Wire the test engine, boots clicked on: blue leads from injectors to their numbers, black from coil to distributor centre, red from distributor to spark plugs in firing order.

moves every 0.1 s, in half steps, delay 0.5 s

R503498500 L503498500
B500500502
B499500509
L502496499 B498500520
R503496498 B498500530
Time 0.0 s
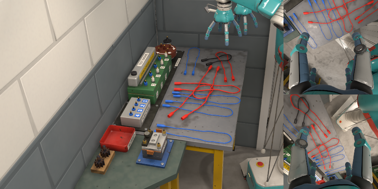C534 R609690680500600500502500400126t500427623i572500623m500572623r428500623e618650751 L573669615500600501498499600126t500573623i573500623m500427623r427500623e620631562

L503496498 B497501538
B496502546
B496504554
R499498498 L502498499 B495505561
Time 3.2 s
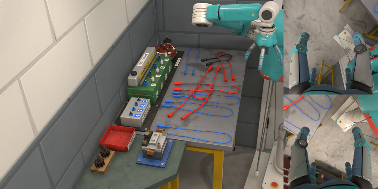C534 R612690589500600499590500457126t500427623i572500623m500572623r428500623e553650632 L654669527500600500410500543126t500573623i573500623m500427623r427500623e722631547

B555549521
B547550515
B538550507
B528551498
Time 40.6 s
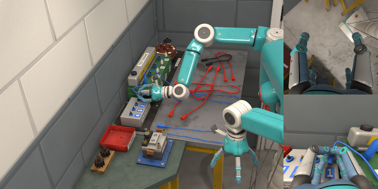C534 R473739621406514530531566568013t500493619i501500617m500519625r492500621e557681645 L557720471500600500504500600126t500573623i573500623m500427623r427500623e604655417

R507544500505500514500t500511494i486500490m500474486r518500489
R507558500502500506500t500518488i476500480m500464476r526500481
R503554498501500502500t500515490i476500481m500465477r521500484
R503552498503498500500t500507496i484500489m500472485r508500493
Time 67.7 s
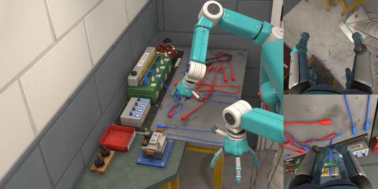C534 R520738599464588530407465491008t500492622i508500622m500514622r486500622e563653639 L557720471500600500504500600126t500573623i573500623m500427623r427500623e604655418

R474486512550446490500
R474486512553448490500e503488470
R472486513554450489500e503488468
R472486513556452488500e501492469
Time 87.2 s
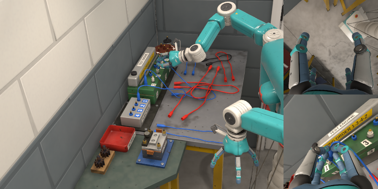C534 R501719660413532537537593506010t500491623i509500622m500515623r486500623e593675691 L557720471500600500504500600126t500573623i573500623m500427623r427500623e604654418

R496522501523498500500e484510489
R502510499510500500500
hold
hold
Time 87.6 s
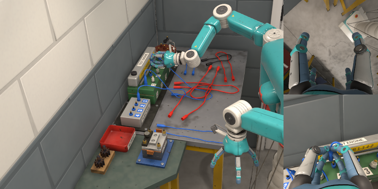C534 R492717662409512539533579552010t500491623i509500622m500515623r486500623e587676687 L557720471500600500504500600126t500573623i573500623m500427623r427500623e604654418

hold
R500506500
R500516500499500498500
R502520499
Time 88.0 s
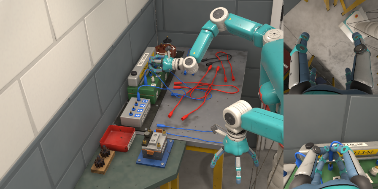C534 R490721662408506539532570564010t500491623i509500622m500515623r486500623e583679685 L557720471500600500504500600126t500573623i573500623m500427623r427500623e604655418

R502518499
R502514499
R500512500
R501514502
R503518500
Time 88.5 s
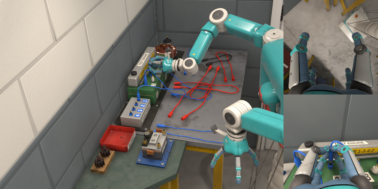C534 R490723662408507539532570563010t500491623i509500622m500515623r486500623e583680684 L557720471500600500504500600126t500573623i573500623m500427623r427500623e605655418

R503514500
hold
R500510500
hold
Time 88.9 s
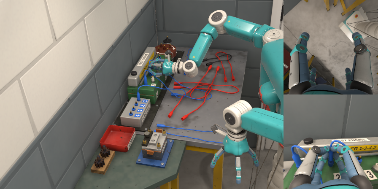C534 R490726662408507539532570563010t500491623i509500622m500515623r486500623e582682684 L557720471500600500504499600126t500573623i573500623m500427623r427500623e605655418

R501512502
R501520502
R501530502
R501538502
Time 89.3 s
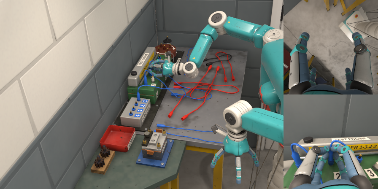C534 R490727662408506539532571563010t500491623i509500622m500515623r486500623e581684683 L557720471500600501504499600126t500573623i573500623m500427623r427500623e605655418

R501540502
R501542502500500497500
R503538500502498499500
R501522502
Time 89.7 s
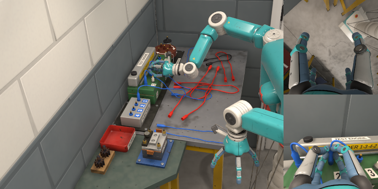C534 R490729662408506539531571563010t500491623i509500622m500515623r486500623e581684683 L557720471500600501504499600126t500573623i573500623m500427623r427500623e604655418

R498502501497500490500
R498496501
R500492503
hold
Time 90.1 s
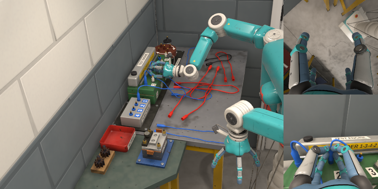C534 R491729662408501540529571564010t500491623i510500622m500514623r487500623e580686683 L558720470500600501504499600126t500573623i573500623m500427623r427500623e604654418

hold
hold
Rt500518487i476500482m500471480r527500481
R500496500t500505495i490500493m500485491r513500492
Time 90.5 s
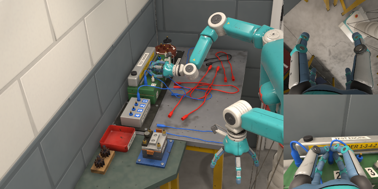C534 R491729662408505539531570564010t500491623i509500622m500515623r487500623e581685683 L557720471500600500504500600126t500573623i573500623m500427623r427500623e604655418

Rt500490500i509500500m500503498r496500499
R504494499t500484501i515500501m500510500r489500500
R515488494t500483501i517500502m500511500r489500500
R529486488t500490501i512500502m500509501r490500501
R550478480t500497500i505500501m500504500e513482510
R569470472496500501500t500501500m500501500r498500500
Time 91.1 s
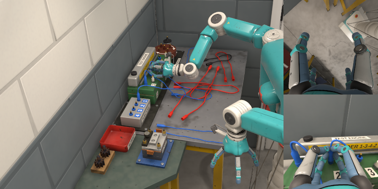C534 R490729662408505539531570564011t500490622i510500622m500515623r485500623e581685683 L557720471500600500504500600126t500573623i573500623m500427623r427500623e605655418

R569472472474502499500i499500500m500499500r501500500
R559480478450506498500
R545492483435510497500
R536502488429514496500
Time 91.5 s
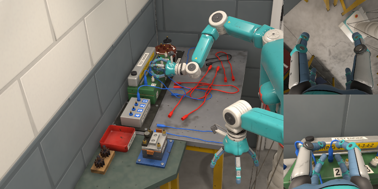C534 R495726660408505539531570564038t500474623i525500623m500525623r475500623e582684684 L557720471500600500504500600126t500573623i573500623m500427623r427500623e605655418

R530510490428518494500
R525514493428522494500e516490508
R521516494429526496500
R518516497431530495500
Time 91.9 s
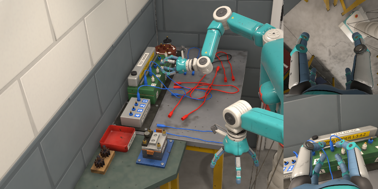C534 R508722654409516539533584543037t500475623i525500623m500525623r474500623e588679688 L557720471500600500504500600126t500573623i573500623m500427623r427500623e604654418

R516518498432534494500
R514516499434538492500
R513516498437540490500
R510518497439544489500
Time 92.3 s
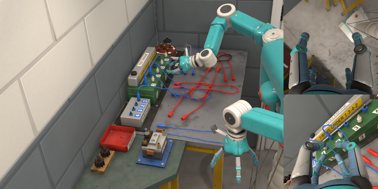C534 R514725653416540536539592489036t500475623i525500623m500525623r475500623e593678691 L557720471500600500504500600126t500573623i573500623m500427623r427500623e604654418

R509520498442548489500
R509520498446550488500
R510520500449554486500
R507520500451556485500e491504494
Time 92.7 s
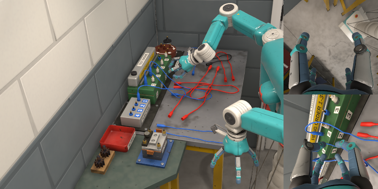C534 R518730652427561531532570436036t500475623i525500623m500525623r475500623e596678693 L557720471500600500504500600126t500573623i573500623m500427623r427500623e604654418

R506522501455558484500e487506492
R506522501458560481500e488508494
R506524501463562481500
R504526499464564479500
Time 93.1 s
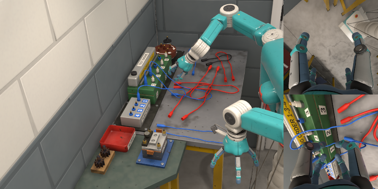C534 R520735651444579524507533406036t500475623i525500623m500525623r475500623e596679693 L557720471500600500504500600126t500573623i573500623m500427623r427500623e604654418

R504528499469564479500
R503530500475564477500
R503534500480560477500
R501534502484552479500
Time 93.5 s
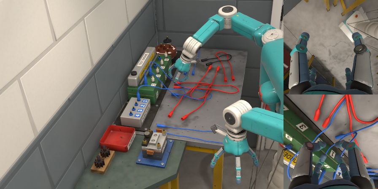C534 R522741651464592515466502406036t500475623i525500623m500525623r475500623e594680692 L557720471500600500504500600126t500573623i573500623m500427623r427500623e604654418

R501526502489536486500
R500518500494522492500
R503508500498510497500
hold
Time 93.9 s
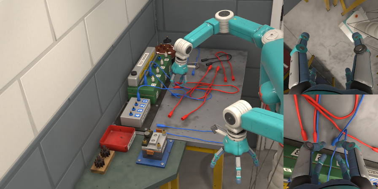C534 R523748651486599506425493434036t500475623i525500623m500525623r475500623e589684690 L557720471500600500504500600126t500573623i573500623m500427623r427500623e604654418

R500496500500500500500
hold
hold
R503508498499506496500
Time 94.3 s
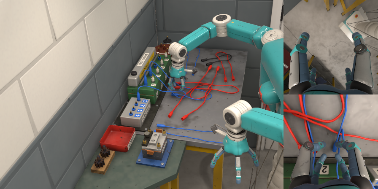C534 R523754651497600501411497454036t500475623i525500623m500525623r475500623e586689687 L557720471500600500504500600126t500573623i573500623m500427623r427500623e604654418

R505516496498514491500
R503520498497516490500
R502518499496514491500
R498512494498508494500
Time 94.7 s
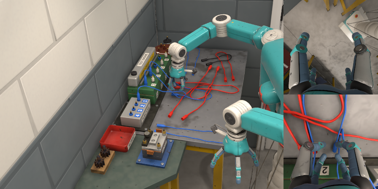C534 R523754651497600501411498455036t500475623i525500623m500525623r475500623e586689687 L557720471500600500504500600126t500573623i573500623m500427623r427500623e604654418

R497506490499504498500
R495506486
R495506486500500500500
R497508490i501500500
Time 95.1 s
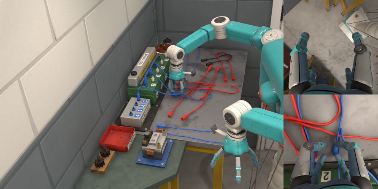C534 R523758650503600499407502463036t500475623i524500623m500525623r475500623e584691686 L557720471500600500504500600126t500573623i573500623m500427623r427500623e604654418

R498508494
R500508497
R502506499
hold
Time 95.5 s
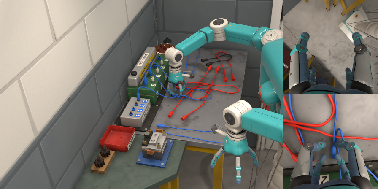C534 R522760648505600498406504466036t500475623i524500623m500525623r475500623e582693684 L557720471500600500504500600126t500573623i573500623m500427623r427500623e604654418

R501498502i499500500
hold
hold
R503496498500508497500t500504500i496500500m500496500r504500500
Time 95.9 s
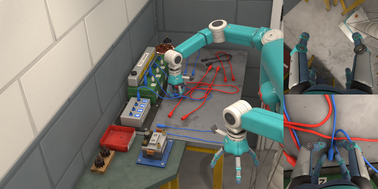C534 R522762647505600498406504466036t500475623i525500623m500525623r475500623e581694683 L557720471500600500504500600126t500573623i573500623m500427623r427500623e604654418

R504494495499514496500i495500500m500495500r505500500
R502494496500512497500t500504500
Rt500504500i495500500m500495500r505500500e496490498
Rt500504500i495500500m500495500r505500500
Rt500504500i495500500m500495500r505500500
Rt500504500i495500500m500495500r505500500
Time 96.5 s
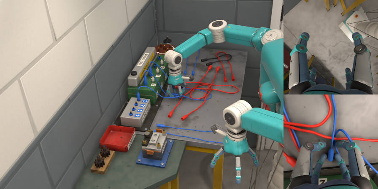C534 R522762647506600498405505468035t500476623i524500623m500524623r475500623e581695683 L557720471500600500504500600126t500573623i573500623m500427623r427500623e604654418

Rt500504500i495500500m500499500r500500499
Rt500504500i495500500m500500499r500500499
Rt500504500i495500500
Rt500504500i494500500
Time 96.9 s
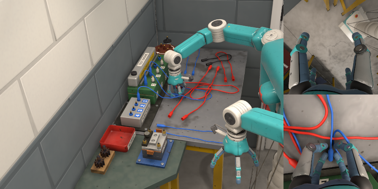C534 R522762646507600498404506473024t500481623i518500623m500519623r481500623e580693682 L557720471500600500504500600126t500573623i573500623m500427623r427500623e604654418

Rt500503499i494500497m500494498r506500498
Rt500512493i482500489m500481491r518500491
Rt500519487i472500478m500471482r529500482
Rt500521486i469500476m500470479r531500479
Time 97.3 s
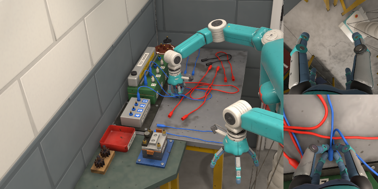C534 R522762646507600498404506473018t500486623i513500623m500517624r482500623e580693682 L557720471500600500504500600126t500573623i573500623m500427623r427500623e604654418

Ri470500477
Rr529500480
R501494502
R503482500
